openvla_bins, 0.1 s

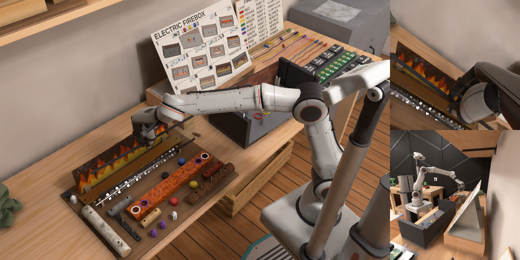R -185 48 1420, -4 70 71, -70 -53 49, 0, tips 22 55 176, 34 75 177, 5 73 178, -14 58 84, -30 58 76. Base. Camera 1199, 0 -73 -68

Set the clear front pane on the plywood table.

124 110 124 128 128 128 0 128 128 128 128 128 128 128 128 128 128 128 127 128 128 127 128 128 128
